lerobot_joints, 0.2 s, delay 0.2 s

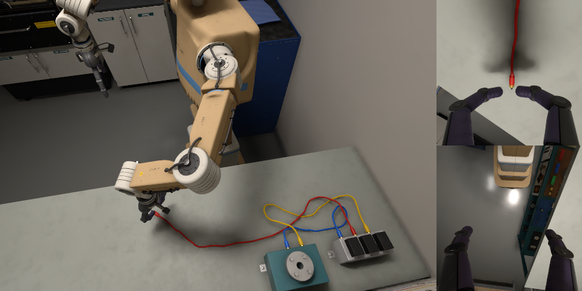R joints 121 -13 -108 60 -85 38 70, 410 -29 330, 0 0 -100, 0 100 0, 126, tips 0 -74 146, 0 74 147. L joints 77 63 -99 94 -67 -6 -19, 353 433 65, 3 -4 -100, 75 66 -1, 19, tips 0 18 130, 0 -18 131. Torso joints 653. Base. Camera 202 796 941, -16 -53 -83, -95 32 -3
{"right_j1.pos": 120.7, "right_j2.pos": -12.7, "right_j3.pos": -107.7, "right_j4.pos": 60.4, "right_j5.pos": -84.5, "right_j6.pos": 37.7, "right_j7.pos": 70.2, "right_grip.pos": 100, "right_thumb_x.pos": 0.0, "right_thumb_y.pos": -74.4, "right_thumb_z.pos": 146.1, "right_index_x.pos": 0.0, "right_index_y.pos": 73.6, "right_index_z.pos": 146.7, "left_j1.pos": 76.5, "left_j2.pos": 62.8, "left_j3.pos": -98.8, "left_j4.pos": 93.7, "left_j5.pos": -66.7, "left_j6.pos": -6.3, "left_j7.pos": -19.2, "left_grip.pos": 15, "left_thumb_x.pos": 0.0, "left_thumb_y.pos": 18.1, "left_thumb_z.pos": 130.1, "left_index_x.pos": 0.0, "left_index_y.pos": -17.9, "left_index_z.pos": 130.7, "t1.pos": 653.3, "forward.pos": 0.0, "left.pos": 0.0, "turn_left.pos": 0.0}

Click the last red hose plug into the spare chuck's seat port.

{"right_j1.pos": 120.7, "right_j2.pos": -12.7, "right_j3.pos": -107.7, "right_j4.pos": 60.4, "right_j5.pos": -84.5, "right_j6.pos": 37.7, "right_j7.pos": 70.1, "right_grip.pos": 100, "right_thumb_x.pos": 0.0, "right_thumb_y.pos": -74.4, "right_thumb_z.pos": 146.1, "right_index_x.pos": 0.0, "right_index_y.pos": 73.6, "right_index_z.pos": 146.8, "left_j1.pos": 76.0, "left_j2.pos": 60.6, "left_j3.pos": -99.0, "left_j4.pos": 91.3, "left_j5.pos": -65.7, "left_j6.pos": -6.4, "left_j7.pos": -21.1, "left_grip.pos": 15, "left_thumb_x.pos": 0.0, "left_thumb_y.pos": 18.4, "left_thumb_z.pos": 130.3, "left_index_x.pos": 0.0, "left_index_y.pos": -18.0, "left_index_z.pos": 131.3, "t1.pos": 653.3, "forward.pos": 0.1, "left.pos": 0.0, "turn_left.pos": 0.0}
